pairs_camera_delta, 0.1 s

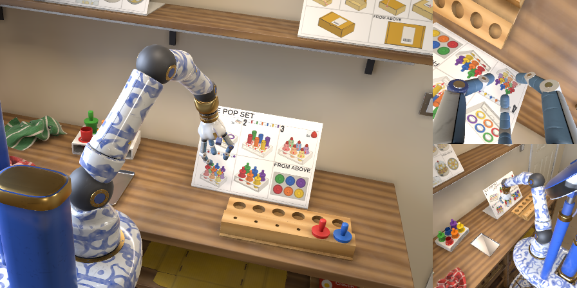R 0 40 1568, 14 82 56, -96 -2 28, 44, tips 0 -30 147, 27 15 147, -26 15 147. Base. Camera 957, 8 -87 -48

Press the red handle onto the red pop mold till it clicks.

position x=+44 y=+19 z=-24 rotation rx=+0.7 ry=+2.8 rz=+0.7 grip=+1 thumb thumb_x=+0 thumb_y=+0 thumb_z=+0 index index_x=+0 index_y=+0 index_z=+0 middle middle_x=+0 middle_y=+0 middle_z=+0 | base forward=+0 left=+0 turn_left=+0.0
